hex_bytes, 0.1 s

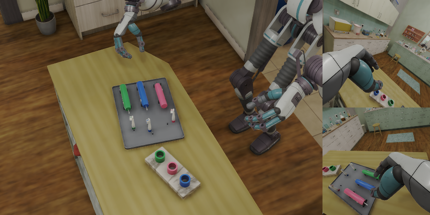R -130 1363 1438, 42 74 -52, -88 18 -45, 40, tips 22 27 153, 30 87 155, 6 88 154. L 278 1140 916, -82 55 12, 17 3 99, 40, tips 22 -27 153, 30 -87 155, 6 -88 154. Camera 1537, -1 77 64, 100 1 0

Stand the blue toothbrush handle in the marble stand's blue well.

83682286F7F571F80AAC17FA7EB80680080080080080080075577286D7A87AE848AC37FA816806800800800800800800
